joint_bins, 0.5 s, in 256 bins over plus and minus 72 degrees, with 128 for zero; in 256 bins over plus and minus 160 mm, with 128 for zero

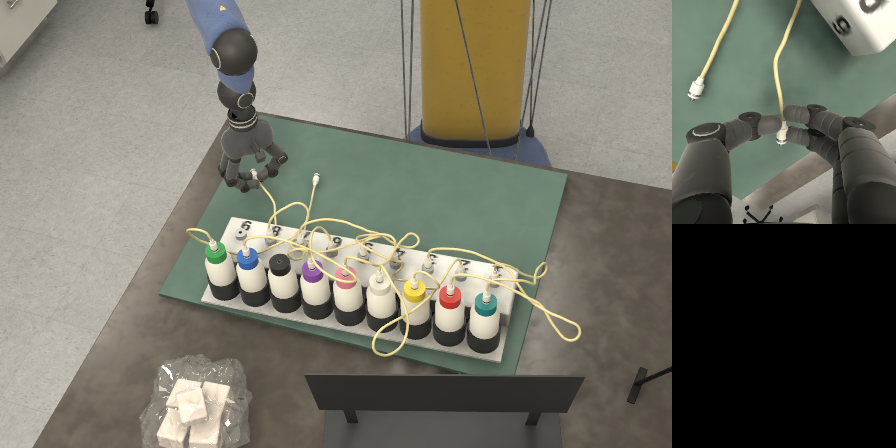R joints 106 53 -126 95 -66 7 -169, 774 -477 53, 1 0 -100, 48 -88 0, 2, tips 0 -14 158, 15 8 160, -15 13 161. Torso joints 785. Base. Camera 2120 -38 1548, -63 -13 -77, -10 99 -8

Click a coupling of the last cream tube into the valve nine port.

127 119 129 121 116 137 142 0 128 130 126 128 125 127 128 125 127 128 128 128 128
